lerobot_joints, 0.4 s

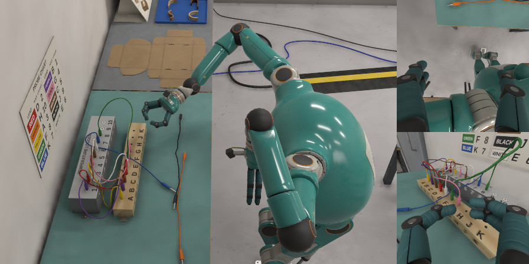R joints 95 86 -94 113 -67 -14 -124, 605 -181 144, 71 65 -26, 70 -69 17, 21, tips 0 -20 129, 12 18 130, -12 19 131. L joints 117 107 -34 132 -33 115 -17, 224 291 350, 0 -1 -100, 0 -100 1, 126, tips 0 75 145, 12 -74 147, -12 -74 147. Torso joints 413. Base. Camera 344 1255 1449, 3 -73 -69, -100 -4 0
{"right_j1.pos": 94.8, "right_j2.pos": 86.3, "right_j3.pos": -93.9, "right_j4.pos": 113.4, "right_j5.pos": -66.7, "right_j6.pos": -14.2, "right_j7.pos": -124.2, "right_grip.pos": 17, "right_thumb_x.pos": 0.0, "right_thumb_y.pos": -19.7, "right_thumb_z.pos": 129.2, "right_index_x.pos": 11.5, "right_index_y.pos": 18.4, "right_index_z.pos": 130.3, "right_middle_x.pos": -11.5, "right_middle_y.pos": 18.7, "right_middle_z.pos": 130.7, "left_j1.pos": 117.2, "left_j2.pos": 106.6, "left_j3.pos": -34.4, "left_j4.pos": 131.9, "left_j5.pos": -32.9, "left_j6.pos": 115.3, "left_j7.pos": -17.5, "left_grip.pos": 100, "left_thumb_x.pos": 0.0, "left_thumb_y.pos": 75.1, "left_thumb_z.pos": 145.4, "left_index_x.pos": 11.5, "left_index_y.pos": -74.1, "left_index_z.pos": 146.5, "left_middle_x.pos": -11.5, "left_middle_y.pos": -74.1, "left_middle_z.pos": 146.5, "t1.pos": 413.1, "forward.pos": 0.0, "left.pos": 0.0, "turn_left.pos": 0.0}

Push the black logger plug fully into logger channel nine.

{"right_j1.pos": 100.1, "right_j2.pos": 99.5, "right_j3.pos": -85.5, "right_j4.pos": 114.9, "right_j5.pos": -69.5, "right_j6.pos": 27.6, "right_j7.pos": -124.6, "right_grip.pos": 17, "right_thumb_x.pos": 0.0, "right_thumb_y.pos": -19.8, "right_thumb_z.pos": 129.7, "right_index_x.pos": 11.5, "right_index_y.pos": 18.5, "right_index_z.pos": 130.2, "right_middle_x.pos": -11.5, "right_middle_y.pos": 18.7, "right_middle_z.pos": 130.6, "left_j1.pos": 117.2, "left_j2.pos": 106.6, "left_j3.pos": -34.4, "left_j4.pos": 131.9, "left_j5.pos": -33.0, "left_j6.pos": 115.3, "left_j7.pos": -17.6, "left_grip.pos": 100, "left_thumb_x.pos": 0.0, "left_thumb_y.pos": 75.1, "left_thumb_z.pos": 145.4, "left_index_x.pos": 11.5, "left_index_y.pos": -74.1, "left_index_z.pos": 146.5, "left_middle_x.pos": -11.5, "left_middle_y.pos": -74.1, "left_middle_z.pos": 146.5, "t1.pos": 412.8, "forward.pos": 0.0, "left.pos": -0.1, "turn_left.pos": 0.0}
